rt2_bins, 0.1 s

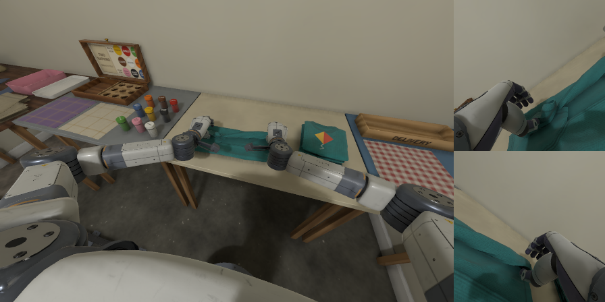R 677 -28 45, 62 4 -79, 78 6 62, 33, tips 15 23 125, 21 71 126, 4 71 126, -12 72 121, -27 74 109. L 624 242 56, 62 1 -78, -78 -1 -62, 34, tips 15 -23 124, 21 -71 125, 4 -72 125, -12 -72 121, -28 -74 110. Base. Camera 126 21 513, 64 18 -74, 27 -96 0

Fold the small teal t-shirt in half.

0 128 128 128 128 133 128 148 128 127 128 128 129 128 128 130 128 128 129 128 128 129 128 128 128 129 128 132 128 145 128 129 128 128 127 128 128 127 128 128 128 128 128 127 128 128 128 128
